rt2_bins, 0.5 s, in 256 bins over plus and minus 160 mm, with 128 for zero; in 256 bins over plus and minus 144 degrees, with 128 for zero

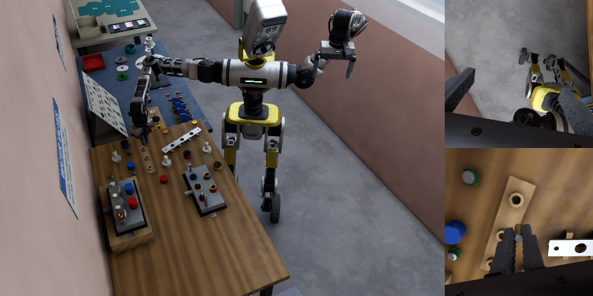R 265 -511 937, 0 0 -100, -90 44 0, 11. L 274 296 1380, 0 0 -100, 0 -100 0, 110. Base. Camera 1439 64 2097, -71 -12 -70, -14 99 -3

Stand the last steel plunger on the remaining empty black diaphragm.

0 172 200 159 128 128 142 255 128 128 128 128 128 128 0 128 128 128
